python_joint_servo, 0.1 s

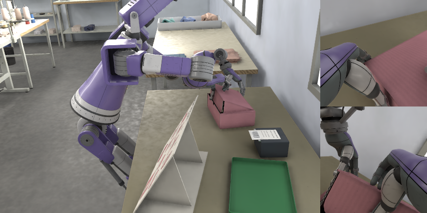R joints 116 20 -120 117 0 -79 121, 534 49 926, 53 22 -82, 82 10 56, 65, tips 8 -34 108, 20 48 110, 5 45 102, -11 43 98. L joints 67 21 -18 80 52 -86 19, 584 119 874, -31 -45 -84, -95 20 24, 96, tips 19 11 122, 21 -105 124, 4 -106 125, -13 -107 122. Torso joints 415. Base. Camera 202 -1489 1579, 0 90 -43, 100 -2 -5
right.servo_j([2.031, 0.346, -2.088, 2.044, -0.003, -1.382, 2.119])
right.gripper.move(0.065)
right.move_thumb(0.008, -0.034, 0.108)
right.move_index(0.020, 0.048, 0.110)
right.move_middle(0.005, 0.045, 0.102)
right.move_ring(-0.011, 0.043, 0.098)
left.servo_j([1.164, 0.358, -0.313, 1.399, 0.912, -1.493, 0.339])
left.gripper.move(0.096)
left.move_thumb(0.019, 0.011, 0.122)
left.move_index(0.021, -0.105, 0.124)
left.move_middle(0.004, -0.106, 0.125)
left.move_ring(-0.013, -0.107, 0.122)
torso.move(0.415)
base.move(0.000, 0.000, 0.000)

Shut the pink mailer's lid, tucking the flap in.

right.servo_j([2.032, 0.356, -2.087, 2.040, 0.018, -1.346, 2.116])
right.gripper.move(0.050)
right.move_thumb(0.000, -0.032, 0.108)
right.move_index(0.020, 0.044, 0.108)
right.move_middle(0.006, 0.037, 0.096)
right.move_ring(-0.011, 0.039, 0.095)
left.servo_j([1.155, 0.360, -0.312, 1.402, 0.910, -1.482, 0.329])
left.move_thumb(0.012, 0.007, 0.123)
left.move_index(0.021, -0.106, 0.124)
